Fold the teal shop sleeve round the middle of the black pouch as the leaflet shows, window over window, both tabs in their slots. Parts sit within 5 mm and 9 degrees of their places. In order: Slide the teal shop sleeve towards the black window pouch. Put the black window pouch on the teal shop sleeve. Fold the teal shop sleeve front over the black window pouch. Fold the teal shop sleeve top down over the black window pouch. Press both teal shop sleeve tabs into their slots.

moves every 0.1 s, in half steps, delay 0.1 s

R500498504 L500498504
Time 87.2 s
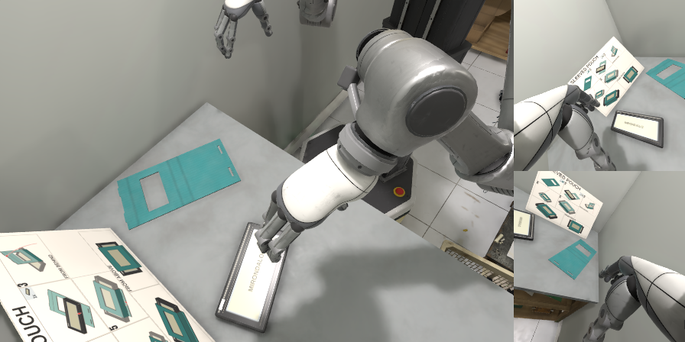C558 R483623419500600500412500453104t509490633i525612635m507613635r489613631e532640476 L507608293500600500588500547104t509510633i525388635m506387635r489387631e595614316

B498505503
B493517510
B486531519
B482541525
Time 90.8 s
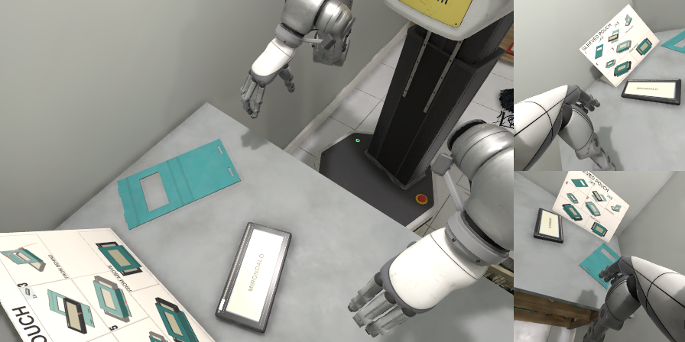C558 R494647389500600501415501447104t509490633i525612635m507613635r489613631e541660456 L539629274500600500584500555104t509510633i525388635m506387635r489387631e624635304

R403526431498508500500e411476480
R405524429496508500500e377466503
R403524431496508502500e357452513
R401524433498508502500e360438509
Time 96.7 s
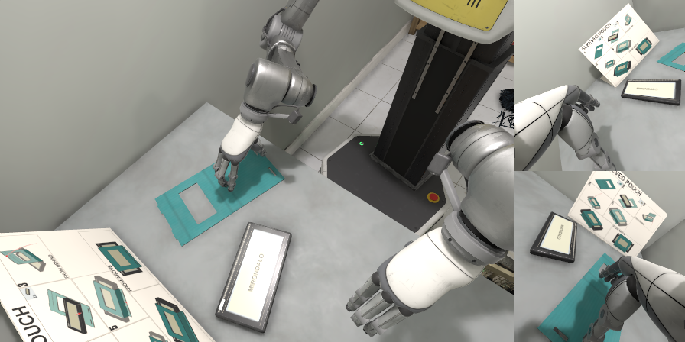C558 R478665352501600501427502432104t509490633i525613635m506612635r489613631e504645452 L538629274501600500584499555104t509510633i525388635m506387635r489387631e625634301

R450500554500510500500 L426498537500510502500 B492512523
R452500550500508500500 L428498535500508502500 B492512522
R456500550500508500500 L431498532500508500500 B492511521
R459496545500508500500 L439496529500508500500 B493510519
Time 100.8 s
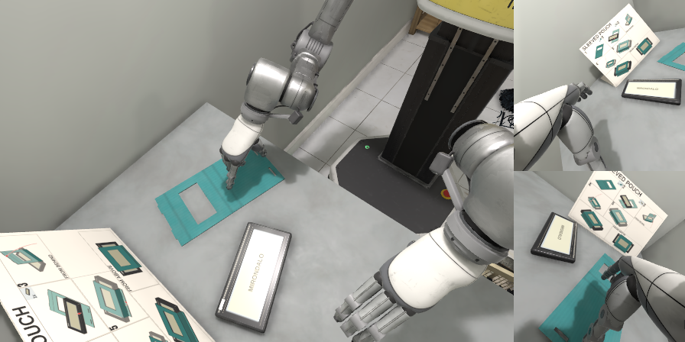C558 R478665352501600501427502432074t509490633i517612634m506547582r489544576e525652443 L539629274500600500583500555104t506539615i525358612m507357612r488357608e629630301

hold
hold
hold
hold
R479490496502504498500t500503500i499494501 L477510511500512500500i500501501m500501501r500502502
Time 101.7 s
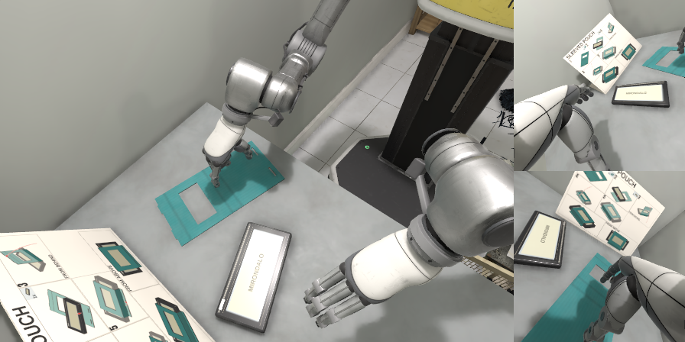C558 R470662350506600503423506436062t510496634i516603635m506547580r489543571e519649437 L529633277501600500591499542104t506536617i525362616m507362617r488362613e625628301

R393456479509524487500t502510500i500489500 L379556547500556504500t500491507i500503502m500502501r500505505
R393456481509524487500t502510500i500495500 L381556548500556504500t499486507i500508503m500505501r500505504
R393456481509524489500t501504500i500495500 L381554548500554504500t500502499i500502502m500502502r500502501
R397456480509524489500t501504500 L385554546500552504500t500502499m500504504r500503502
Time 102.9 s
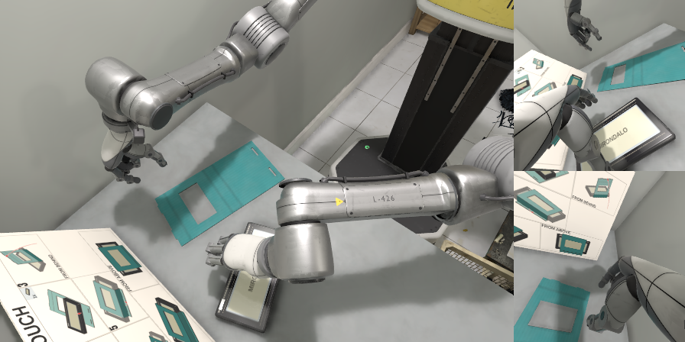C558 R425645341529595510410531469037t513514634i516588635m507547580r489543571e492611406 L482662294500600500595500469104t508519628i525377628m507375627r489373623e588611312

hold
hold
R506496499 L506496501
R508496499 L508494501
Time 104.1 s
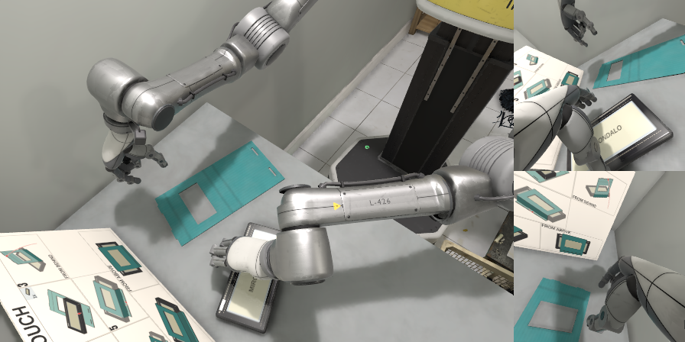C558 R425645341529595510410531469037t513514634i516588635m507547580r489543571e493612406 L483670295500600500595500469104t507523626i525374627m507374627r489373623e589613313

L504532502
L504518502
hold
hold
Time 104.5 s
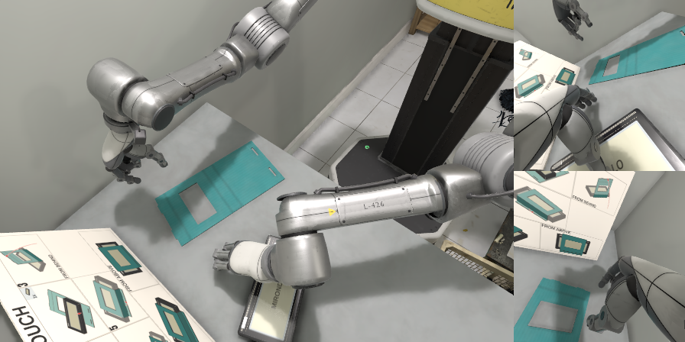C558 R425645341529595510410531469037t513514634i516588635m507547580r489543571e493612406 L483675295501600500595499469104t507524626i525374627m507374627r489373623e587614316

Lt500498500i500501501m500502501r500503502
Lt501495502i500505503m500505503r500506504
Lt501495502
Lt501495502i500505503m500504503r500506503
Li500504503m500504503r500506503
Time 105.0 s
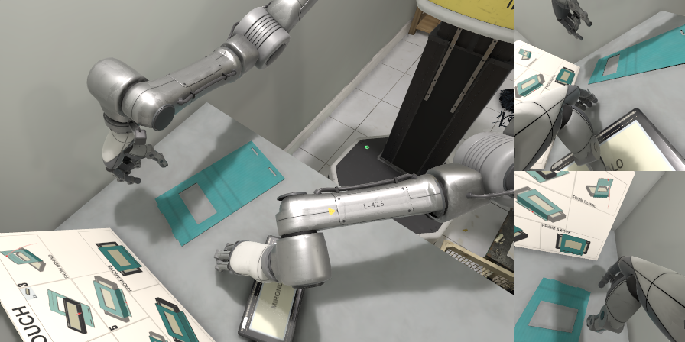C558 R425645341529595510410531469037t513514634i516588635m507547580r489543571e493612406 L483675295501600500595499469104t507523626i525378629m507378630r489378627e587614316

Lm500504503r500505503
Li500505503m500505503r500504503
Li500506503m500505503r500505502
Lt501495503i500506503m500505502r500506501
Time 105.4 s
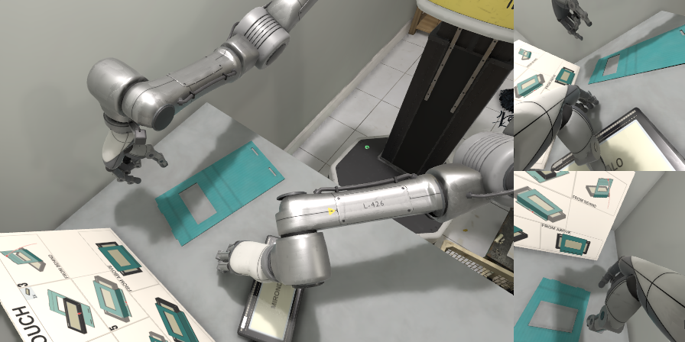C558 R425645341529595510410531469037t513514634i516588635m507547580r489543571e493612406 L483675295501600500595499469104t508521627i525383632m506383633r489384630e587614316

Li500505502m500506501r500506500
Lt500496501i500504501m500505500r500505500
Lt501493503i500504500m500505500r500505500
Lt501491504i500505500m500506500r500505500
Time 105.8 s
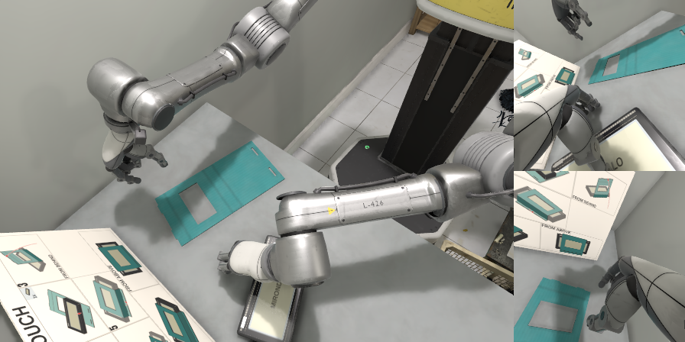C558 R425645341529595510410531469037t513514634i516588635m507547580r489543571e493612406 L483675295501600499595499469104t508520628i525390635m506390635r489392631e587614316

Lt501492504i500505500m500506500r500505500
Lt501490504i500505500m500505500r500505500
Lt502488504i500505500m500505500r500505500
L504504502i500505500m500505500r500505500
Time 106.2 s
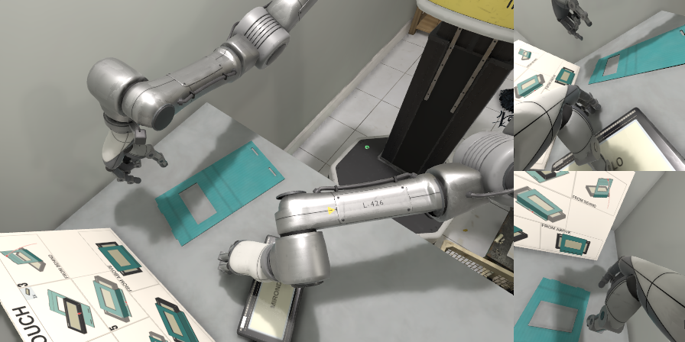C558 R425645341529595510410531469037t513514634i516588635m507547580r489543571e493612406 L483675295501600499595498469104t508519630i525396635m506397635r489398631e587613316

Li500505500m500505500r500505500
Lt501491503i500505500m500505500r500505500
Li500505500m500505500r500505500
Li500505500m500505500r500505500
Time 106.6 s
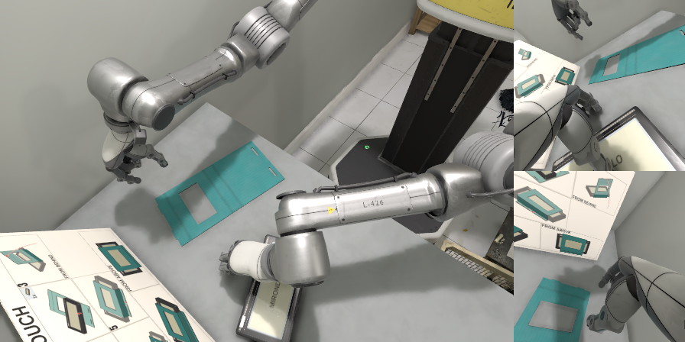C558 R425645341529595510410531469037t513514634i516588635m507547580r489543571e493611406 L483675295502600499595498469097t508516631i525403635m506403635r489404631e587613316

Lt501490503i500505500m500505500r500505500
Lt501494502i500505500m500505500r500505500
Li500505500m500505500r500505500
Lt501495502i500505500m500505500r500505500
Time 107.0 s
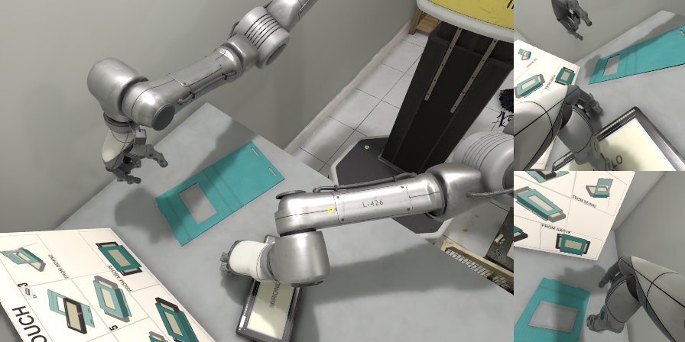C558 R425645341529595510410531469037t513514634i516588635m507547580r489543571e493611406 L483675295502600499595498469091t508517631i524409635m506409635r489411631e587613316

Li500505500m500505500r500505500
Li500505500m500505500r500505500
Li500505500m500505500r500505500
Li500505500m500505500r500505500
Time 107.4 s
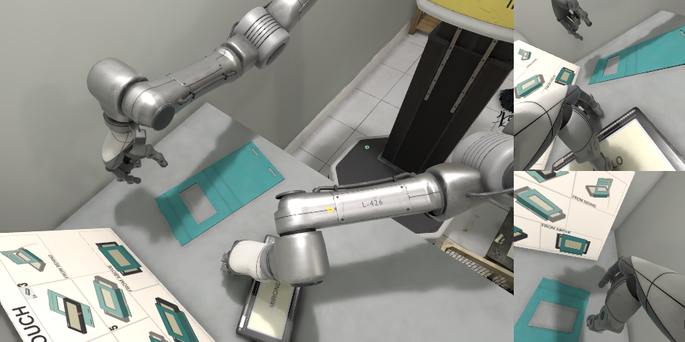C558 R425645341529595510410531469037t513514634i516588635m507547580r489543571e493612406 L483675295502600499595498469086t508518630i524415635m506415635r489417631e587613316

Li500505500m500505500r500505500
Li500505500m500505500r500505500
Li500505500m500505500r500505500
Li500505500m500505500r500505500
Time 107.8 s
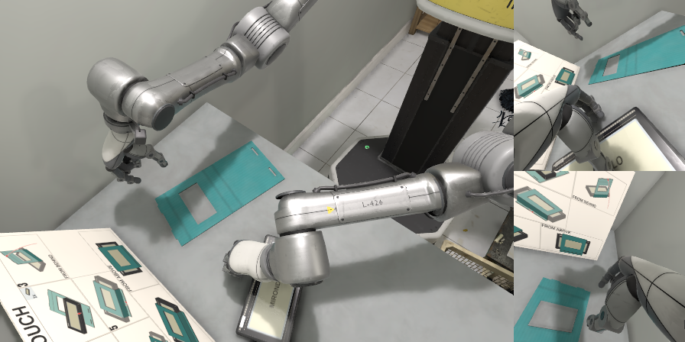C558 R425645341529595510410531469037t513514634i516588635m507547580r489543571e493612406 L483675295501600499595498469081t508518630i524421635m506421635r489422631e587613316

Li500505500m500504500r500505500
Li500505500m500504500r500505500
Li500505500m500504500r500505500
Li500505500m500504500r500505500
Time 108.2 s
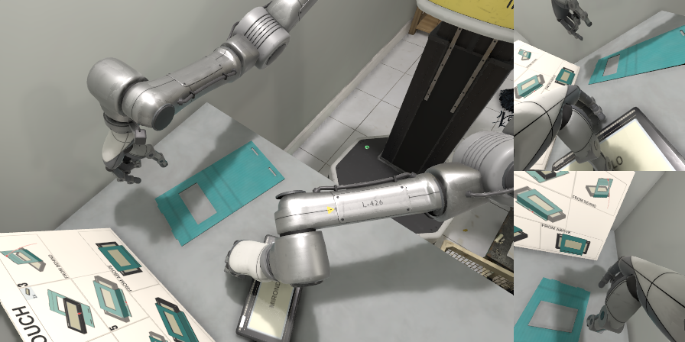C558 R425645341529595510410531469037t513514634i516588635m507547580r489543571e493612406 L483675295501600499595498469074t508518630i524428635m506427635r489429631e587613316

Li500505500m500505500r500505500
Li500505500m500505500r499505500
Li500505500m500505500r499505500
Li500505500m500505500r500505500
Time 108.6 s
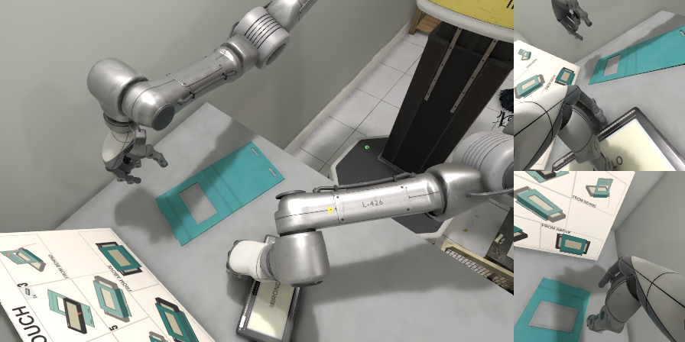C558 R425645341529595510410531469037t513514634i516588635m507547580r489543571e493612406 L483675295501600499595498469068t508518630i524434635m506433635r489436631e587613316

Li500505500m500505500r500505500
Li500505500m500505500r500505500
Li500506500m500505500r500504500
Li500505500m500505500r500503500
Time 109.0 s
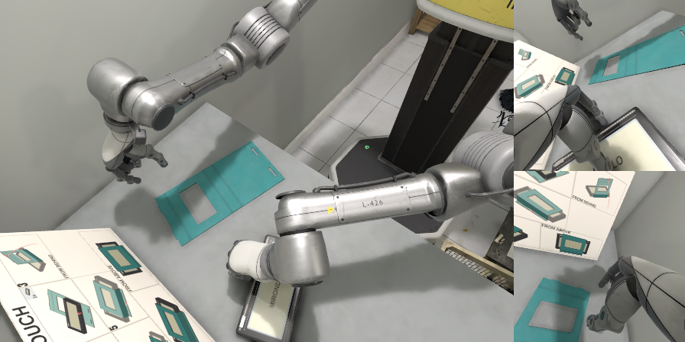C558 R425645341529595510410531469037t513514634i516588635m507547580r489543571e493612406 L483675295501600499595498469062t508518630i524439636m506438635r489441631e587613316

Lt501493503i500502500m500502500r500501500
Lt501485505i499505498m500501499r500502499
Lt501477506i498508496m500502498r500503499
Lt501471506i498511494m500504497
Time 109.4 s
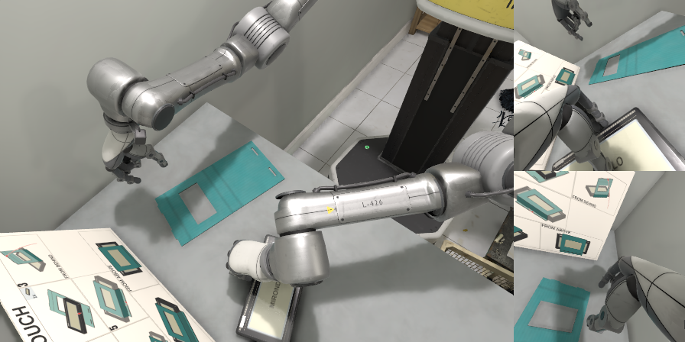C558 R425645341529595510410531469037t513514634i516588635m507547580r489543571e493612406 L483675295501600499595499469059t508518630i525443636m506442635r488444632e587613316

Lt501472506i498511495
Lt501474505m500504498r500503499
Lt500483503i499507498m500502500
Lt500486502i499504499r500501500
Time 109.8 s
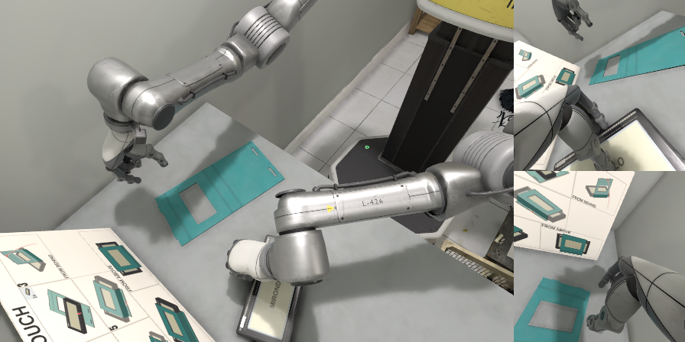C558 R425645341529595510410531469037t513514634i516588635m507547580r489543571e493611406 L483674295502600499595498469043t509506634i524449633m506446633r488447631e586613316

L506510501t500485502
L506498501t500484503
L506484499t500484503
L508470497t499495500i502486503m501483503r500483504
